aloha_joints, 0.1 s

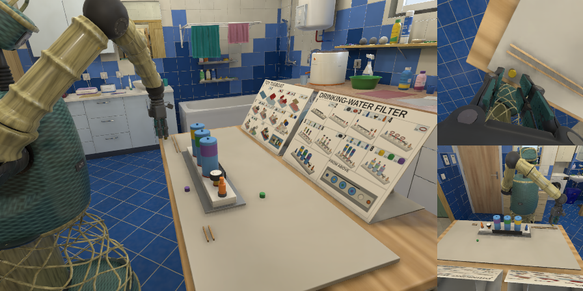R joints 137 -16 67 100 -42 -55 65, 438 362 49, 0 0 -100, 43 -90 0, 34. Torso joints 474. Base. Camera 671 -818 431, 4 93 -37, 100 -7 -5
[2.394, -0.275, 1.167, 1.754, -0.731, -0.960, 1.126, 0.30, 0.474, 0.000, 0.000, 0.000]

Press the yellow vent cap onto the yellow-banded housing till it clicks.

[2.371, -0.278, 1.164, 1.758, -0.761, -0.952, 1.146, 0.27, 0.472, 0.000, 0.000, 0.000]
